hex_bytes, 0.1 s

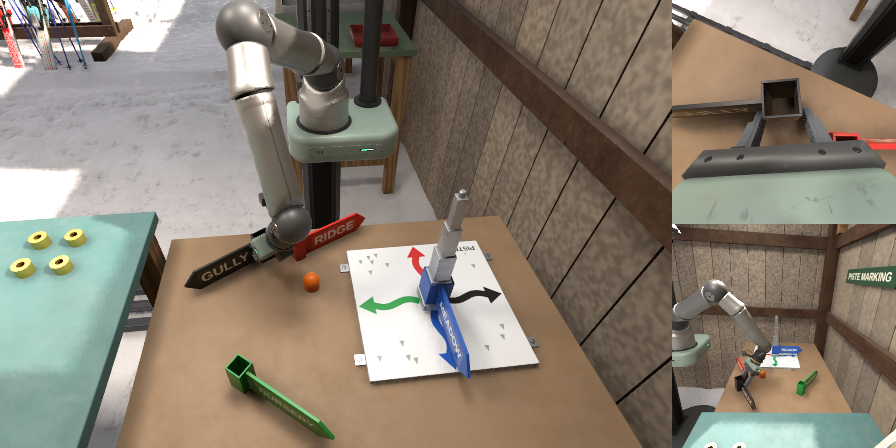R -159 706 652, -35 82 45, 79 0 62, 55. Base. Camera 740, 1 69 73, 100 -1 0

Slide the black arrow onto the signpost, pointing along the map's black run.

8007FB80080080080080A800800800
